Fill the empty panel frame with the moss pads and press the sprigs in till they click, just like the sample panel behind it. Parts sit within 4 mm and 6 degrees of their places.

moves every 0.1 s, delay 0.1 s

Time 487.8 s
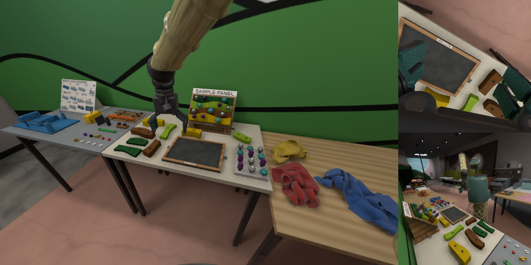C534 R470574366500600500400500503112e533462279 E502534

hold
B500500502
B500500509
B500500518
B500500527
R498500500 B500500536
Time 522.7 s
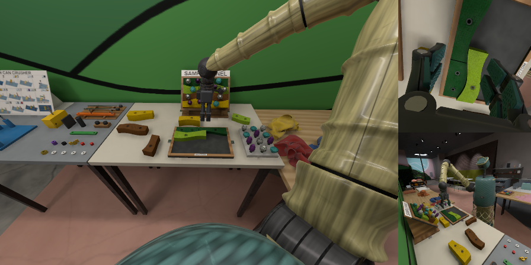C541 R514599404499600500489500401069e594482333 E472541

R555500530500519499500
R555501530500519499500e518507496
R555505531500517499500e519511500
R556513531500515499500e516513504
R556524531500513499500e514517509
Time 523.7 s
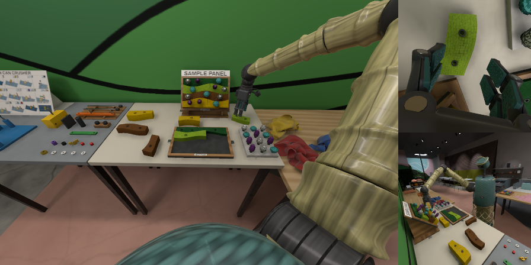C541 R568615433499600500443499418069e610498337 E472541

hold
R500500499
hold
hold
R500505499
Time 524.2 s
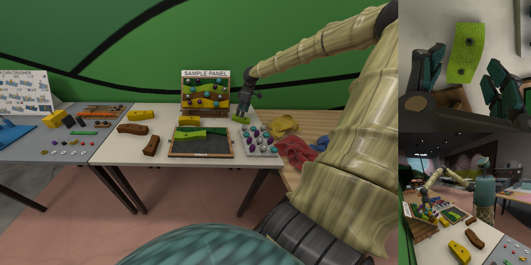C541 R570616434499600500443500418069e611498338 E472541

R499509499
R500512499500501500500
R500513499
R500511499
R499509500
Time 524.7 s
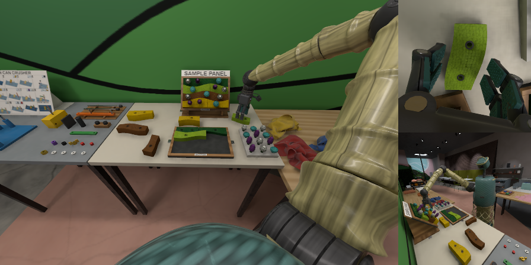C541 R570622434499600500442500418069e610500340 E472541

R499506500
R500504499
R500502499
hold
hold
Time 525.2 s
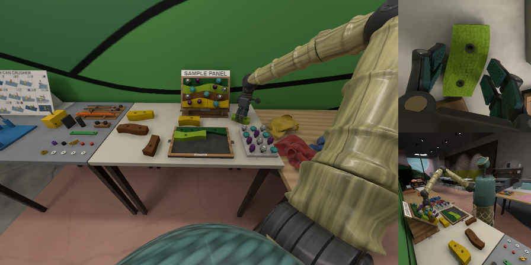C541 R570625434499600500442500418069e610501341 E472541

hold
hold
R499498499
hold
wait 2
R500499500500500500476
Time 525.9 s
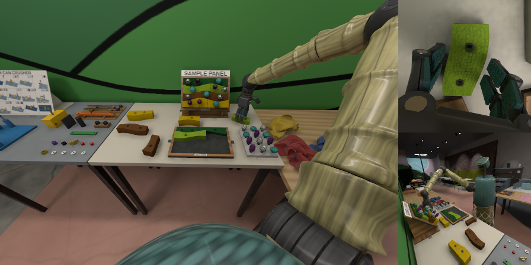C541 R570625434499600500442500418069e610500341 E472541

hold
hold
R499500499
R499499499
R499491499e502498497
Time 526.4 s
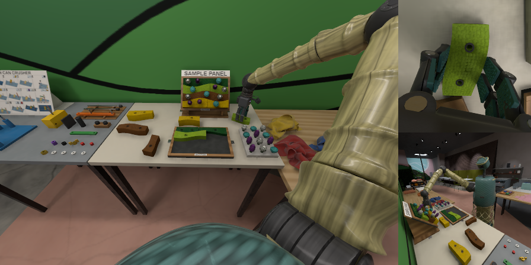C541 R570625433499600500442500418056e610500341 E472541

R500480500e503495493
R500463500e502488486
R499449499e502483481
R497446496500499499500e500482481
R493453493e499483482
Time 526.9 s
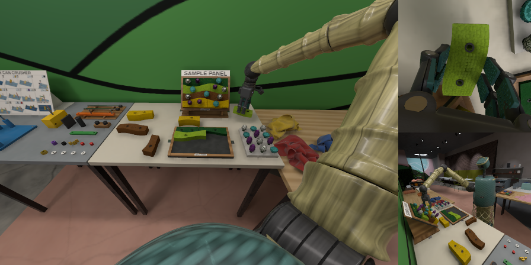C541 R570604433500600501442500418056e611494333 E472541

R483470483499498500500
R472484472499495500500
R462494462500493500500
R455498455500491500500e492484485
R453503453500489500500e493487489
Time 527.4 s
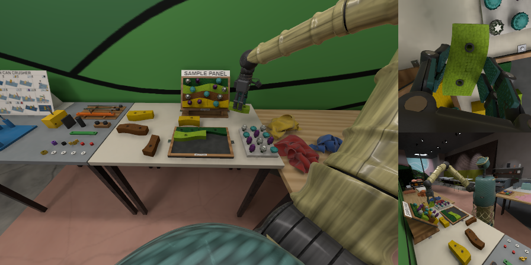C541 R554596417500600501451501413056e608484324 E472541

R454509453499488500500e492490493
R454521453499489501500e487492500
R455531455499491501500e481494508
R460533461499493501500e479496512
R468530468499495501500e480498512
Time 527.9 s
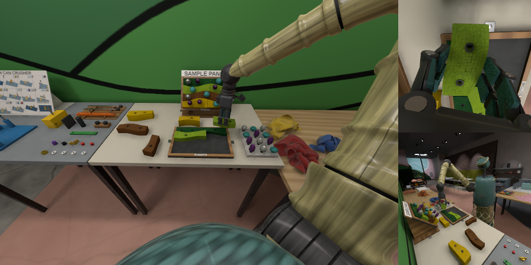C541 R530608393501600500468500405056e598479325 E472541

R481519480500497501500e489500508
R492508491
R497502497
hold
hold
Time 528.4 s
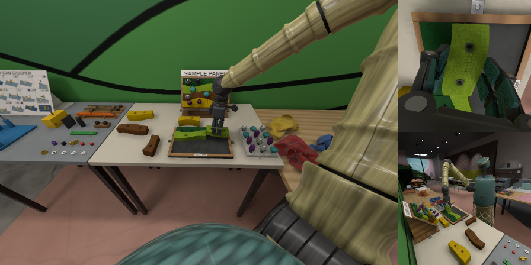C541 R524613388500600500470500404056e594478327 E472541

hold
hold
R500502500
R500504500500499500500
R500505500
R500504500
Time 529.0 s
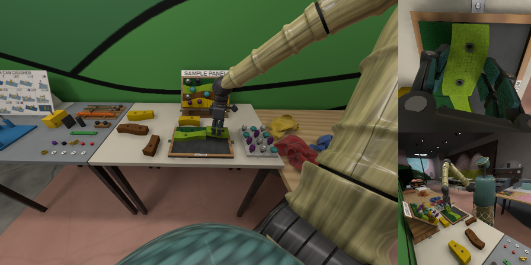C541 R524614388500600500471500404056e594479328 E472541

R500504499
R500504499
R500505500
R499505500
R499505500
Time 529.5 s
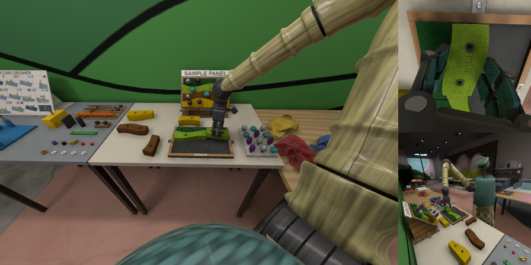C541 R525617388500600500471500404056e593480329 E472541

R499504500
R500504499
R500505499
R500505500
R500504500
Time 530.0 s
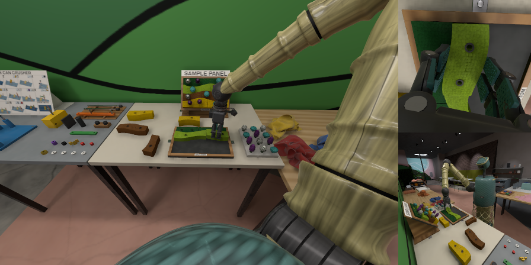C541 R525620388500600500471500404056e591480331 E472541

R500504500
R500504500
hold
R499501500
hold
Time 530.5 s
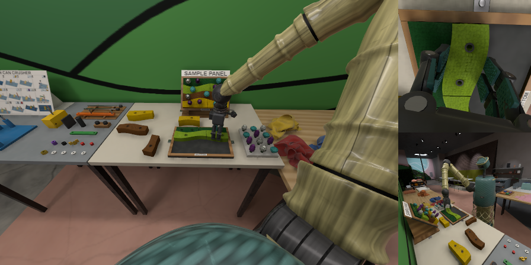C541 R525622388500600500471500404056e591481332 E472541

hold
R500499500
hold
R500499500499500500515
R500499500499500500508
R500499500
R499498499
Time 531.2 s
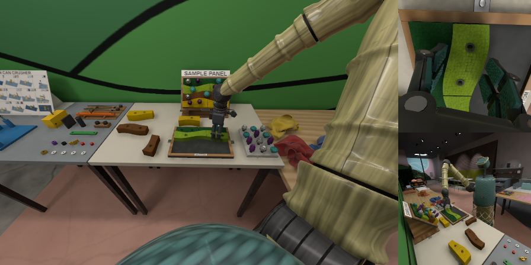C541 R525622388500600499471499404064e591481332 E472541

R498494499
R497489499501501500500
R489484498501504500500
R475481495500508499500e482488495
R459484493500514499500
